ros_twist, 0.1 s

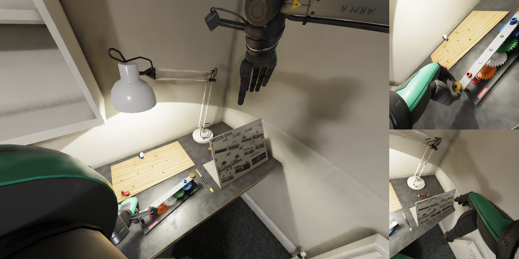R 489 85 574, 0 0 -100, 100 0 0, 96, tips 15 -12 123, 21 106 124, 4 106 125, -13 107 122, -28 104 102. L 161 362 102, 0 0 -100, -65 -76 0, 14, tips 14 -26 124, 15 -66 126, 6 -45 62, -10 -43 56, -22 -42 51. Base. Camera 83 41 725, 70 38 -60, 47 -88 -1

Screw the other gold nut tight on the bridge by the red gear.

right_twist: {linear: {x: 0.000, y: 0.000, z: 0.000}, angular: {x: 0.00, y: 0.00, z: 0.00}}
right_gripper: {position: 0.096}
right_thumb: {thumb_x: 0.000, thumb_y: 0.000, thumb_z: 0.000}
right_index: {index_x: 0.000, index_y: 0.000, index_z: 0.000}
right_middle: {middle_x: 0.000, middle_y: 0.000, middle_z: 0.000}
right_ring: {ring_x: 0.000, ring_y: 0.000, ring_z: 0.000}
right_little: {little_x: 0.000, little_y: 0.000, little_z: 0.000}
left_twist: {linear: {x: -0.016, y: 0.061, z: 0.003}, angular: {x: 0.03, y: 0.00, z: 0.00}}
left_gripper: {position: 0.016}
left_thumb: {thumb_x: -0.001, thumb_y: 0.021, thumb_z: 0.002}
left_index: {index_x: 0.000, index_y: 0.000, index_z: 0.000}
left_middle: {middle_x: 0.000, middle_y: 0.000, middle_z: 0.000}
left_ring: {ring_x: 0.000, ring_y: 0.000, ring_z: 0.000}
left_little: {little_x: 0.000, little_y: 0.000, little_z: 0.000}
cmd_vel: {linear: {x: 0.000, y: 0.000}, angular: {z: 0.00}}
